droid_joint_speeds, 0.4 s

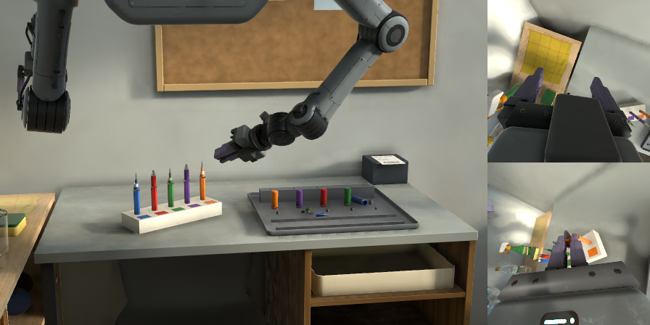R joints 45 50 -123 103 40 -8 -87, 369 -108 169, 60 68 -43, 35 -70 -62, 13. L joints -2 8 9 122 4 -96 -2, 466 368 326, 40 19 -90, 17 -98 -13, 94. Torso joints 695. Base. Camera -1459 81 579, 96 -13 -23, -14 -99 0

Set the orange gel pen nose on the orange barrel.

[-0.17, -0.47, -0.11, -0.30, 0.62, 0.02, -1.52, 0.91, 0.00, 0.00, 0.00, 0.00, 0.00, 0.00, 0.00, 0.00, 0.001, 0.000, 0.000, 0.000]
